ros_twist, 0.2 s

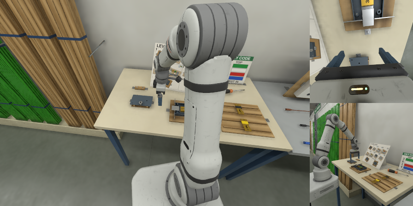R 518 15 968, 0 -1 -100, -96 30 -1, 108. Base. Camera 1 137 1506, 66 -11 -75, -16 -99 0

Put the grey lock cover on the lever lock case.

twist: {linear: {x: 0.096, y: 0.199, z: -0.003}, angular: {x: 0.00, y: 0.00, z: 0.00}}
gripper: {position: 0.109}
cmd_vel: {linear: {x: 0.000, y: 0.000}, angular: {z: 0.00}}
